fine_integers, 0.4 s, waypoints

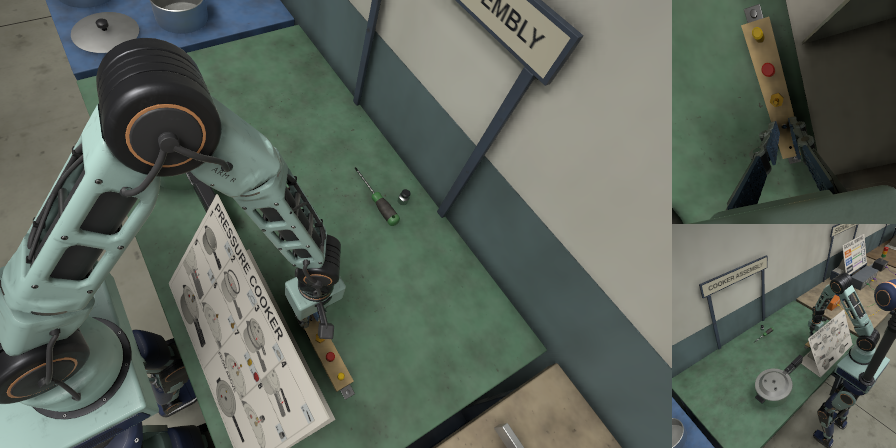R 413 -54 895, 0 -1 -100, -100 0 0, 20. Base. Camera 246 -271 1767, 32 39 -86, 86 -49 10
41301,-5406,89527,22189,-22129,113,1981,0,0,0

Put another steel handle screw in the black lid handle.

41287,-5407,89504,22184,-22133,117,0,-6,9,1
